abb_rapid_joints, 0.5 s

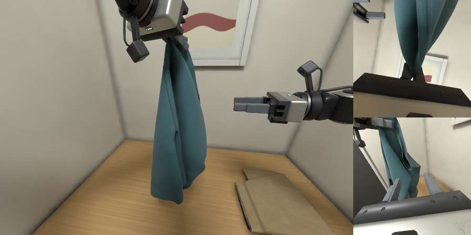R joints 123 62 -117 104 8 36 -85, 480 -111 448, 27 96 -9, 96 -27 0, 60. L joints 166 31 -128 103 -71 33 44, 484 54 592, 82 -44 -38, 47 88 0, 7. Torso joints 434. Base. Head 9 23. Camera 132 14 544, 91 14 -39, 15 -99 0
T_ROB_R: MoveAbsJ [123.3,61.5,-117.2,104.0,8.5,35.9,-85.2], vmax, fine, tool0;
T_ROB_R: g_MoveTo 60.0;
T_ROB_L: MoveAbsJ [166.1,30.9,-128.1,103.2,-70.5,33.2,44.4], vmax, fine, tool0;
T_ROB_L: g_MoveTo 6.6;
Set_torso [434.3];
Set_base [0.0,0.0,0.0];
Set_head [8.7,23.0];

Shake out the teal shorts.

T_ROB_L: MoveAbsJ [166.0,30.9,-128.0,103.2,-70.4,33.4,44.3], vmax, fine, tool0;
T_ROB_L: g_MoveTo 7.0;
Set_base [-0.1,0.0,0.0];
